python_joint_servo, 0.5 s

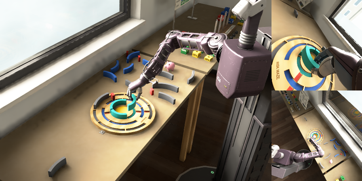R joints 54 66 -76 121 31 -64 74, 467 -235 895, 3 3 -100, 99 -12 2, 10, tips 12 27 104, 19 49 105, 6 49 105, -8 33 52, -17 31 48. Torso joints 695. Base. Camera 798 1035 1847, -21 -80 -56, -97 23 3
arm.servo_j([0.935, 1.156, -1.325, 2.109, 0.544, -1.111, 1.287])
arm.gripper.move(0.010)
arm.move_thumb(0.012, 0.027, 0.104)
arm.move_index(0.019, 0.049, 0.105)
arm.move_middle(0.006, 0.049, 0.105)
arm.move_ring(-0.008, 0.033, 0.052)
arm.move_little(-0.017, 0.031, 0.048)
torso.move(0.695)
base.move(0.000, 0.000, 0.000)

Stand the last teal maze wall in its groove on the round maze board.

arm.servo_j([0.887, 1.118, -1.397, 2.039, 0.420, -1.043, 1.364])
arm.gripper.move(0.000)
arm.move_thumb(0.014, 0.042, 0.099)
arm.move_index(0.018, 0.041, 0.102)
arm.move_middle(0.005, 0.043, 0.102)
arm.move_ring(-0.009, 0.034, 0.053)
arm.move_little(-0.016, 0.031, 0.048)
